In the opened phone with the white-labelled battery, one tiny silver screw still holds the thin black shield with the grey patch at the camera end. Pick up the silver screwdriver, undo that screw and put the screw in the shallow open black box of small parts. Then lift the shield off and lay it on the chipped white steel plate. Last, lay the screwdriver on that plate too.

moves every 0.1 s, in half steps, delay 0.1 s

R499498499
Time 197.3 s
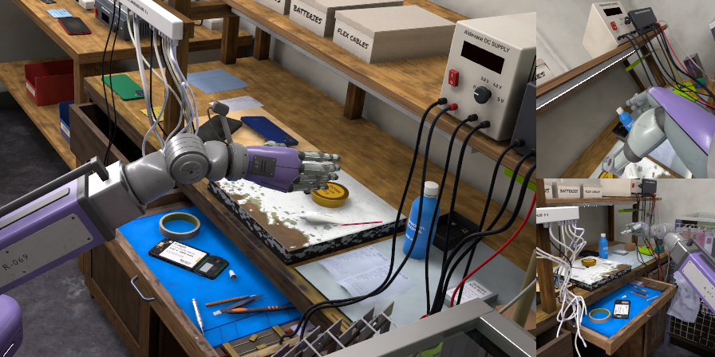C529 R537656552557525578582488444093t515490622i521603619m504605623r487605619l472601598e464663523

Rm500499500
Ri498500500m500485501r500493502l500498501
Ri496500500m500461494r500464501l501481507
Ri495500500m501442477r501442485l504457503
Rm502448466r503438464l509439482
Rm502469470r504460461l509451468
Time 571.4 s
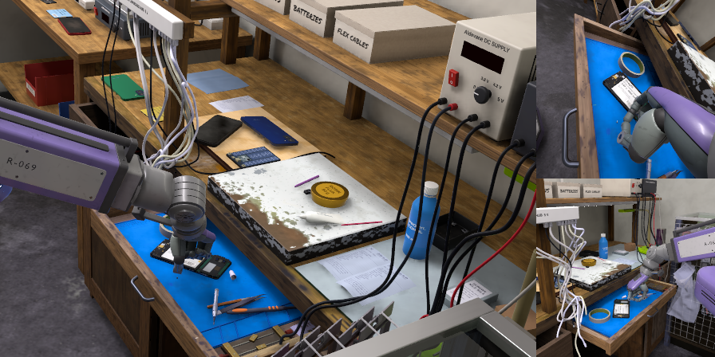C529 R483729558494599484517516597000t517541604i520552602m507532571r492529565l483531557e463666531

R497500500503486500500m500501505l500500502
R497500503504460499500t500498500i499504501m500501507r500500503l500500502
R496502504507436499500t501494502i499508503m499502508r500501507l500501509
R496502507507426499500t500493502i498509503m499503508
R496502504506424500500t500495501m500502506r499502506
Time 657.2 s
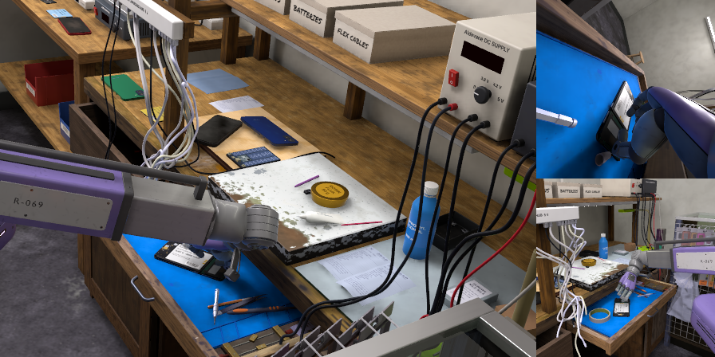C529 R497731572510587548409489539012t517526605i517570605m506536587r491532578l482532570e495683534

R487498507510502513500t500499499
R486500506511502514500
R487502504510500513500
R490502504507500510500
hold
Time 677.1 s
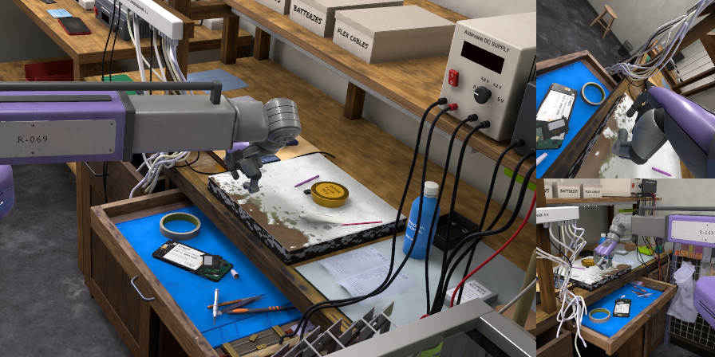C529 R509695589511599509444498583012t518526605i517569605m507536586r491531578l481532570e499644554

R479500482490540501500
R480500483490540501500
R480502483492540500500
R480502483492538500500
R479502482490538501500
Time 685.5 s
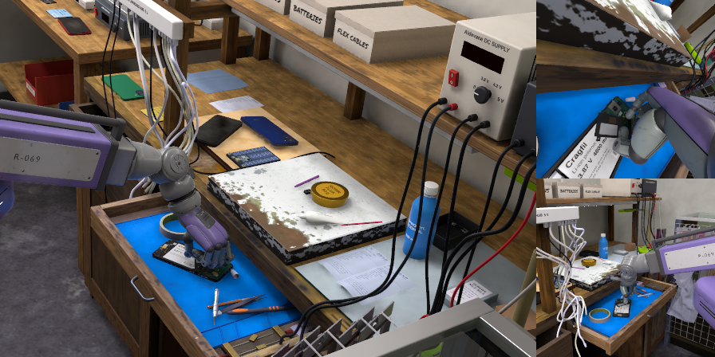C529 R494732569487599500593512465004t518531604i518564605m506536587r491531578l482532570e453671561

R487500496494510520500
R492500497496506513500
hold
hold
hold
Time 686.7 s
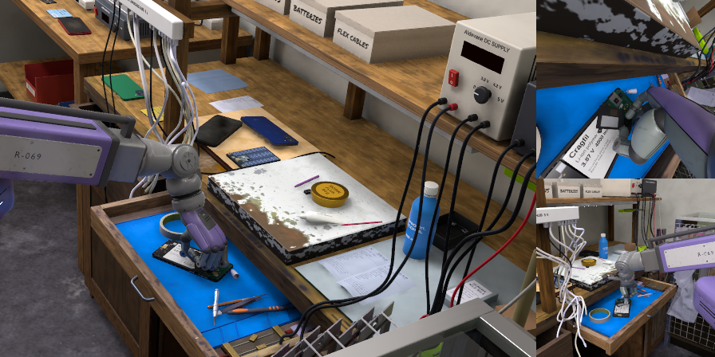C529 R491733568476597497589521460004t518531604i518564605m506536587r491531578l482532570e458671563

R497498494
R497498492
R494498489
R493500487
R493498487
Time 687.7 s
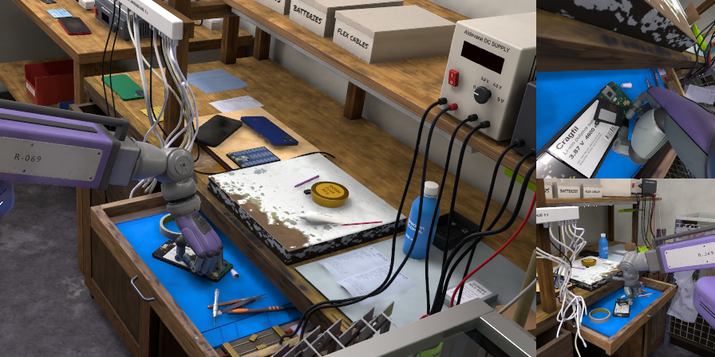C529 R489733564476597497589521460004t518531604i518563604m506536587r491531578l482532570e456670559

Ri500501501
hold
R499500499
hold
hold
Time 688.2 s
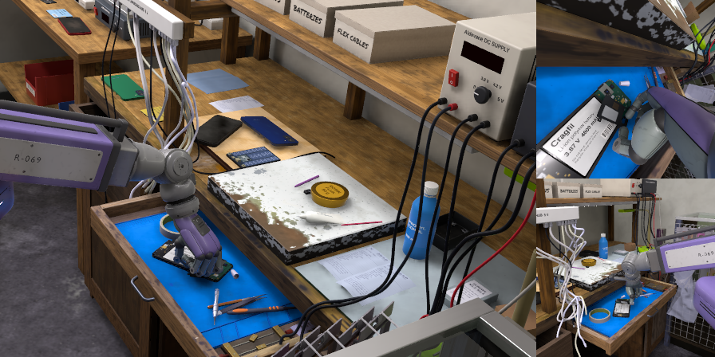C529 R489733562476597497589521460004t518531604i518564605m506536587r491531578l482532570e455670558

hold
hold
R497498497
R496498496
R494498494
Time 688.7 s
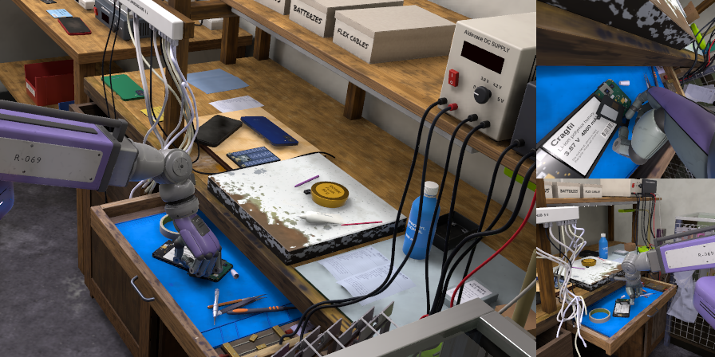C529 R489733562476597497589521460004t518531604i518564605m506536587r491531578l482532570e455670558

R494500491
R494500491
R494500494
R494498494
R494498494
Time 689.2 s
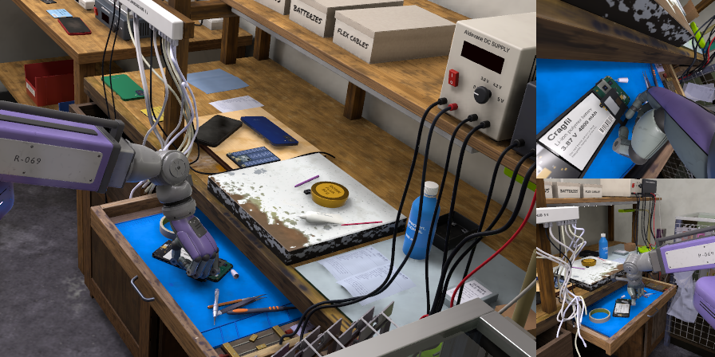C529 R487734561476597497589521460004t518531604i518564605m506536587r491531578l482532570e453670557

hold
hold
hold
R499496499
R499492499
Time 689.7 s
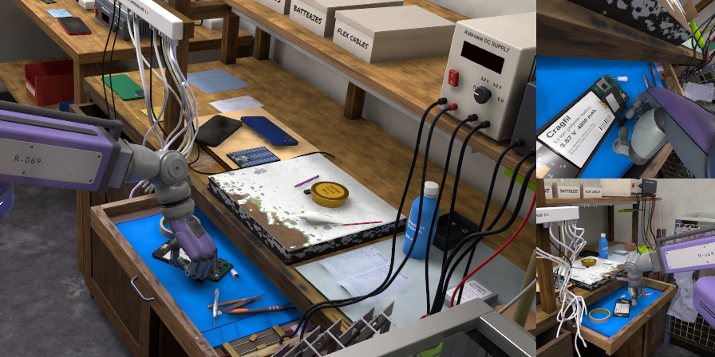C529 R487733561476597497589521460004t518531604i518564605m506536587r491531578l482532570e453670556

R500490500
R501488499
R503490497496506496500
R506494494490512493500
R507498496487514493500
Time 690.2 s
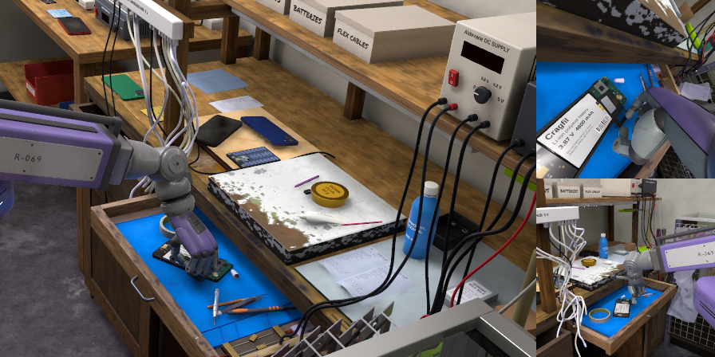C529 R487731560478597496589519457004t518531604i518564605m506536587r491531578l482532570e453669557

R507498496487514493500
R507498496486514491500
R509498494486514491500
R504498496490510496500
hold
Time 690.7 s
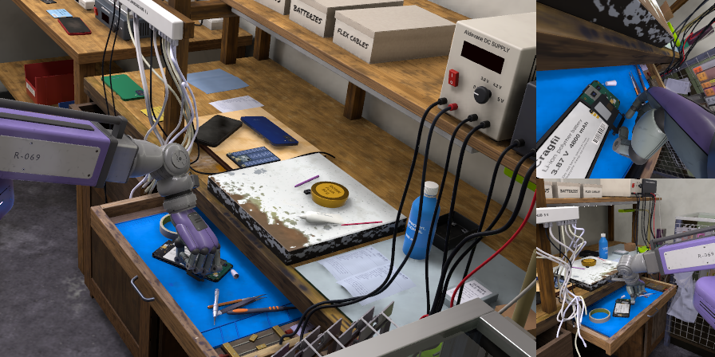C529 R490731559483598487583507445004t518531604i518564605m506536587r491531578l482532570e454671563

hold
hold
R500500500500500497500t500497500i499503500
R499502499499502496500t500493500i499507500
R499502499497502494500t499490502i498510500
R499502499496502496500t499490503i499511500
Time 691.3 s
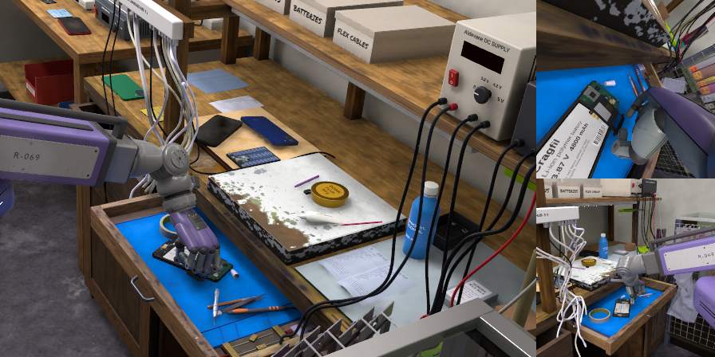C529 R489731559485598486582505444011t518527604i517569605m506536587r491531578l482532570e453672564

Rt498489503i498511503
R499500499t498492502
hold
hold
hold
R500500500t500498502i500502502
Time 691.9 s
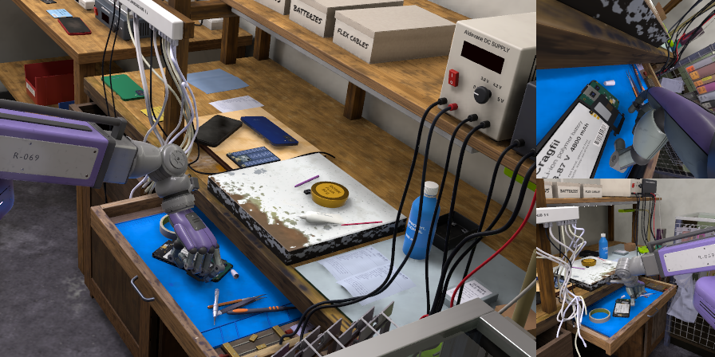C529 R489732559486598484582503443030t515514608i515581608m506536587r491531578l482532570e453673565

R501502501t500497504i500502504
R501502501t500498503i500502503
R500504500
R500506500
R500508500
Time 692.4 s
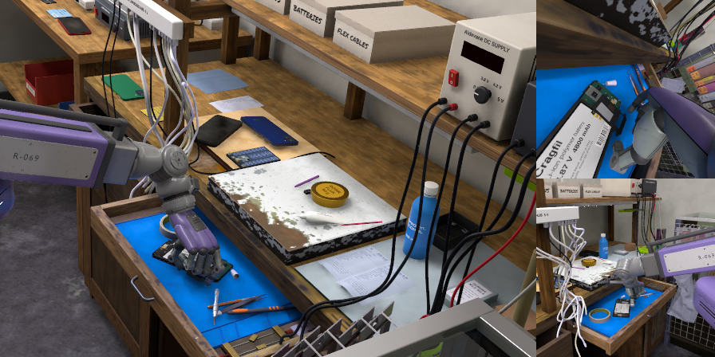C529 R490733559486598484582503443034t515511611i515584612m506536587r491531578l482532570e453673565

R499508499
R499508499
hold
Ri500500501
hold
hold
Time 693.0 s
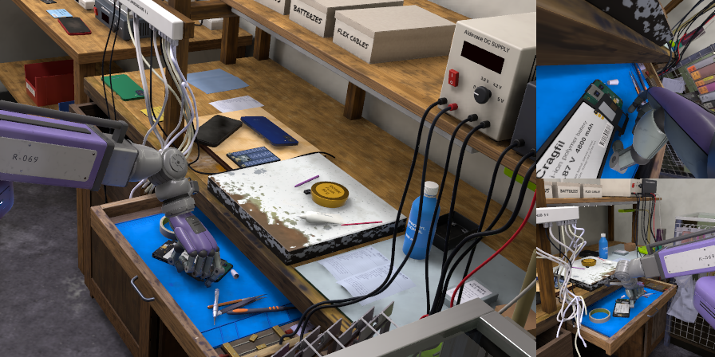C529 R490734559487598483582502443033t515512611i515583611m506536587r491531578l482532570e453675566

Rt500502497i500498498
Rt500507499i501492499m500500499r500500498l501500500
Rt501516497i503482496m500498496r500499496l501499497
R499502499t502523494i504473491l501499496
Rt502517495i504479493m501498496r500499496l502499496
Rt501508495i502489492m501498496r500499496l502500496
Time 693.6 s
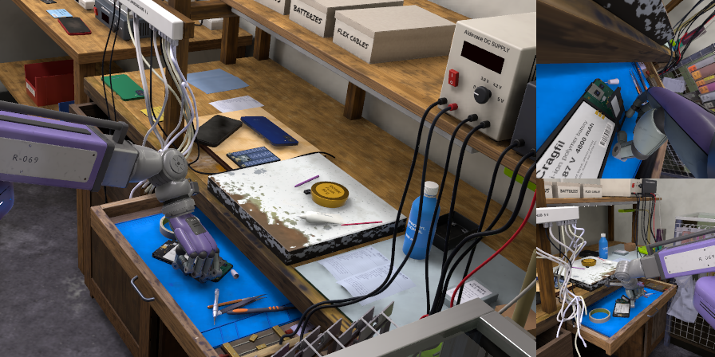C529 R490735559486598484582502443009t516527607i517567607m506534583r492530575l482532567e453675565

R499500499t501506494i501495495m500498496r500499496l502500496
Rt501504495i501497496m500499496r500499496l501499496
Rt501502497i500500499m500499496r500499496l500499496
Rt500500499i500501500m500499496r500499496
R501500499m500500498r500500497l500501500
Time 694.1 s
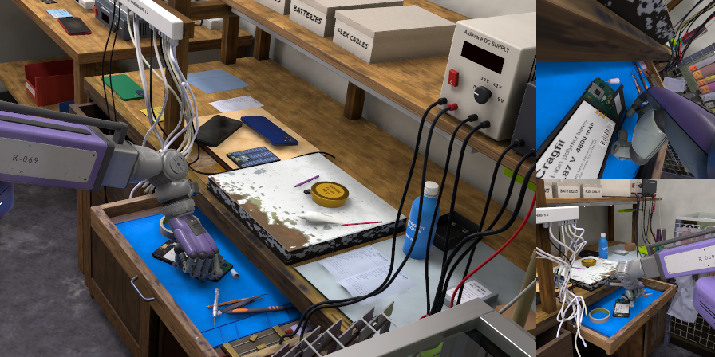C529 R490735559486598484582503443009t517527604i517569605m507532577r492529570l484530560e453675565

Rt499494503i498510503m500501500r500501498l500501503
Rt500494502i500502500m499505510r500502508l499502511
Rt500496501i500503500m500503509
Rt500496501i500505499m500503508
Rt499493502i499508502r499501502l500501502
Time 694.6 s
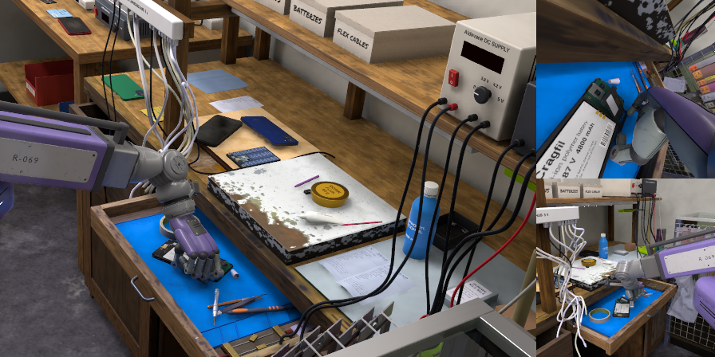C529 R490735559486598484582503443018t517521605i517573606m506535584r492531577l482532569e453676565

Rm500501502l500500501
Ri499504502l500500501
hold
Ri499504501
Ri499504501
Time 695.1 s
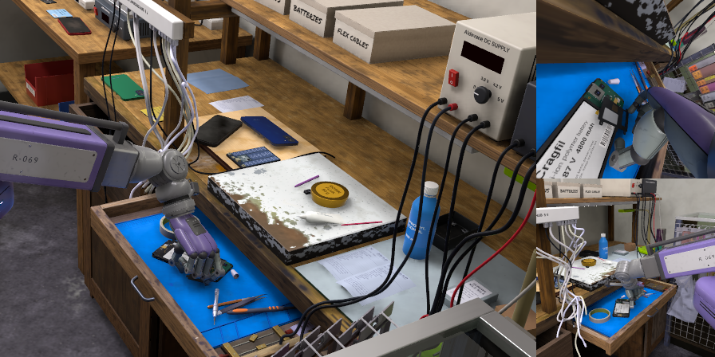C529 R490735559486598484582502443028t516514607i516579607m507536586r491531578l482532570e453675565

hold
Ri499504501
hold
hold
Ri499504501
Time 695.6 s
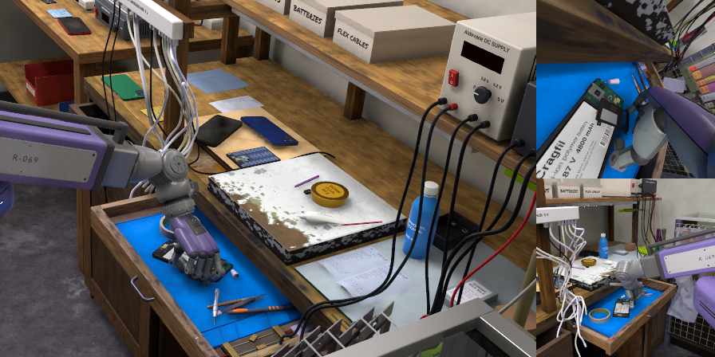C529 R490735559486598484582502443029t516514607i516580607m507536586r491531578l482532570e453675565

hold
hold
R501500496
R501498496
R501494496i499503501
R500490497
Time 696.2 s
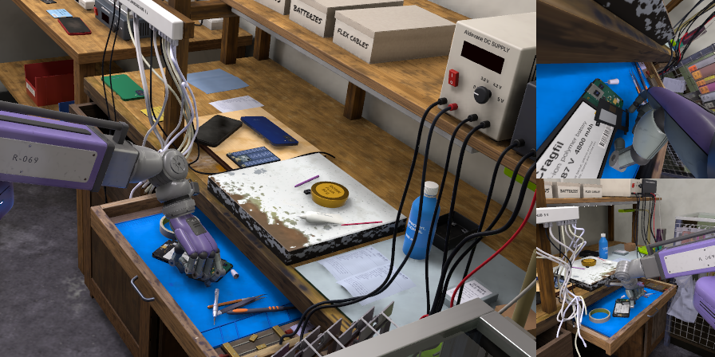C529 R490735559486598484582502443030t516514607i515582608m507536586r491531578l482532570e453675565

R500486500i500499500
R499484501i501497499
hold
hold
Ri500499500
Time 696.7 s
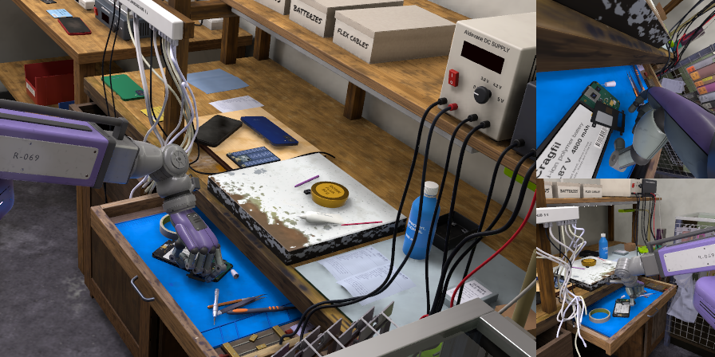C529 R490732559486598484582503443030t516514607i516582608m507536586r491531578l482532570e453673565

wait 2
R490498504507494504500t500504498i500497497
R483496508514490509500t501505498i501495497
R480494511517488511500t501505498
R482494510516488510500t501504498i501496499
R487496507510492507500t500503499i500496499
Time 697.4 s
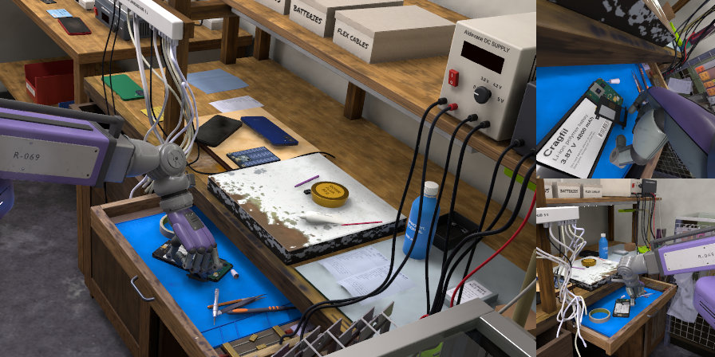C529 R487732561482598490585511448023t517519606i517577605m507536586r491531578l482532570e452671563

Rt500509498i501490497m500499497r500499496l501500498
Rt500502500i500499500m499500500r500500499l501500501
Rt500499500i500502501m500500501r501500500
Rr500500501
R500500500t500497500l500501501
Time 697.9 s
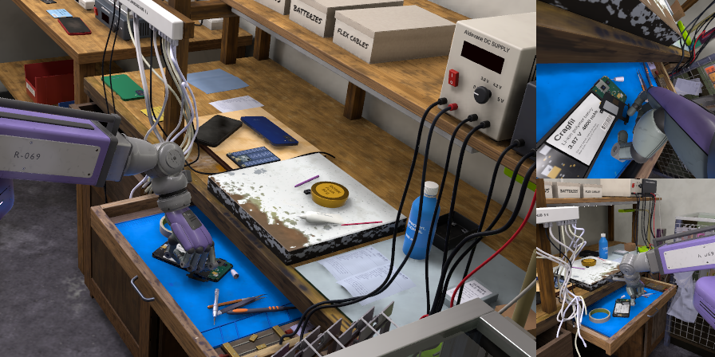C529 R486731562479598494586515452015t517524604i517572604m506536586r491531578l482532570e451669561

R497500503499502501500
R497502503
R499506501499502501500
R500508500
R500508500
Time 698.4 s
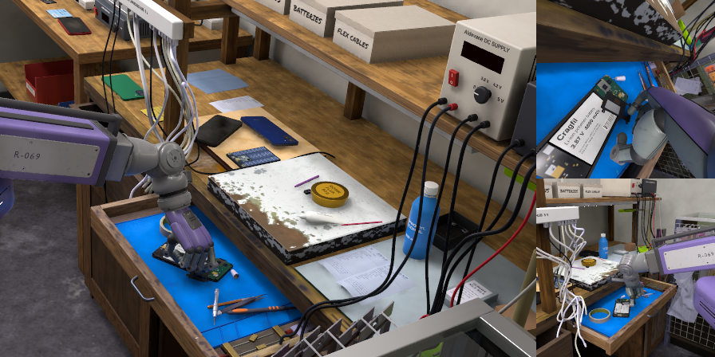C529 R485732563478597493586516451019t517522605i517574605m507536587r491531578l482532570e452670562

R500504497
R499502496
hold
R497500494
R496502493
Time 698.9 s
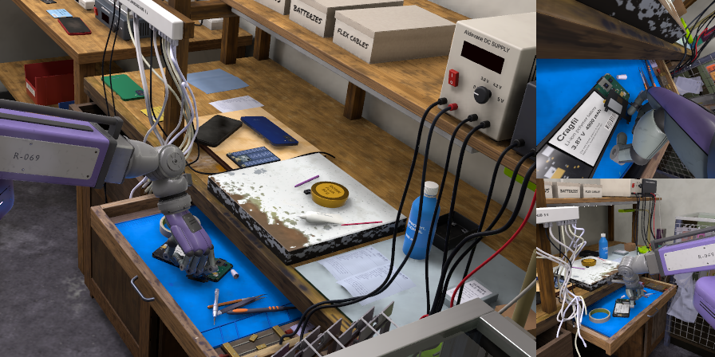C529 R485733563478597493586516451019t517522605i517574605m507536587r491531578l482532570e452671562

R494502489
R494502489
R494502489
R494502491
R494502491
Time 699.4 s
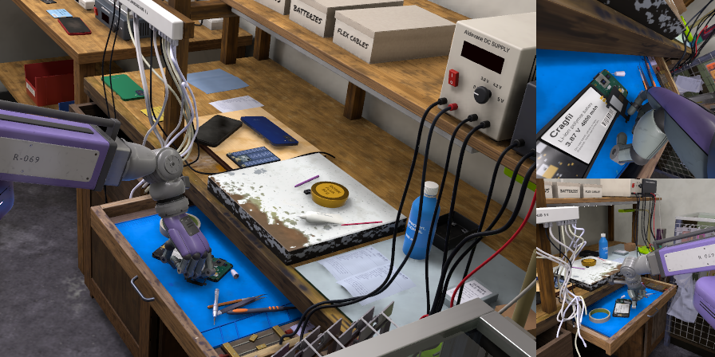C529 R484734561478597493586516451018t517522605i517574605m507536587r491531578l482532570e451672560

R494502489i499501501
R493500487
R494500489
hold
Ri499502501
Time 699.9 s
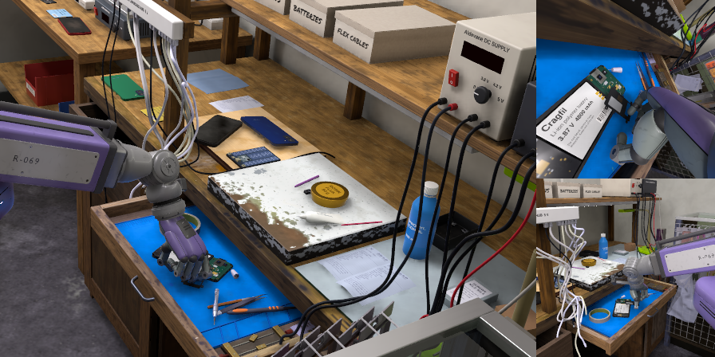C529 R483734558478597493586516451018t517522605i517573605m507536587r491531578l482532570e449672558

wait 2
R500496500
R500492500i499503501
R500486500i499502501
R501482499500496500500i500499500
R508486503500482506500
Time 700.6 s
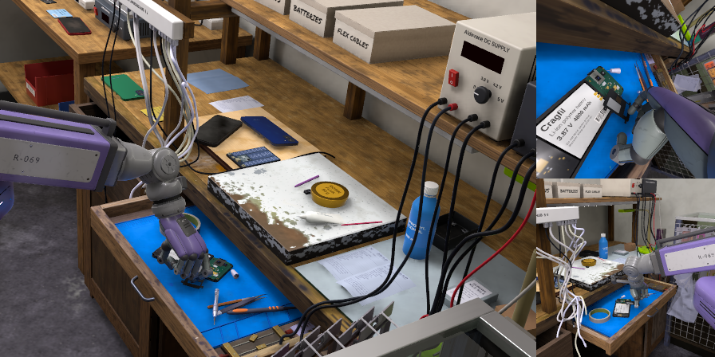C529 R483733558478597493586516451019t517522605i516576606m507536587r491531578l482532570e449671558

R517490506501464513500
R521492507503452517500
R518492504503450517500
R516494504503450517500
R514494503504450516500
